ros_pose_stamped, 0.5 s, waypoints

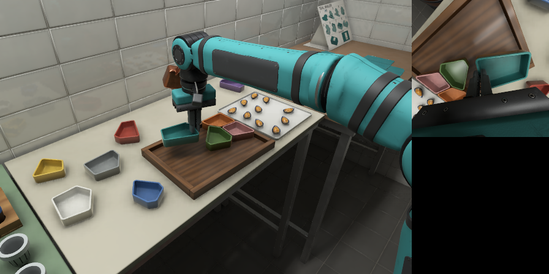R 723 38 92, 0 -1 -100, 27 96 0, 4. Camera 146 433 539, 66 -50 -57, -60 -80 0
pose: {position: {x: 0.7225, y: 0.0385, z: 0.0923}, orientation: {x: 0.135, y: 0.991, z: -0.003, w: 0.003}}
gripper: {position: 0.0042}

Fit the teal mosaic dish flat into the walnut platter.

pose: {position: {x: 0.6329, y: 0.0457, z: 0.0803}, orientation: {x: -0.095, y: 0.995, z: -0.001, w: 0.003}}
gripper: {position: 0.0000}
